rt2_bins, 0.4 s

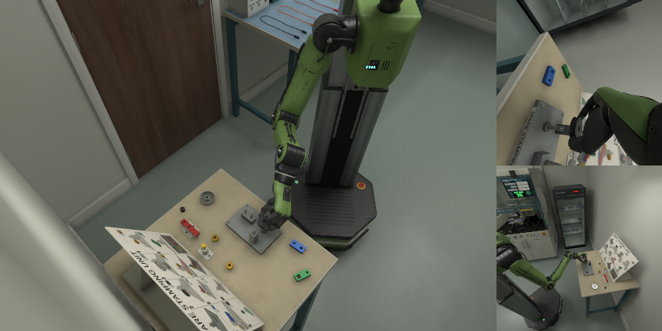R 572 -335 90, 28 -63 -73, 92 40 1, 21, tips 15 22 124, 16 70 125, 6 46 63, -10 43 56. Camera 1114 -319 1075, -61 -7 -79, -9 100 -2

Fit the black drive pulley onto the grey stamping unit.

0 125 128 123 128 128 128 240 128 128 128 128 128 128 128 128 128 128 128 128
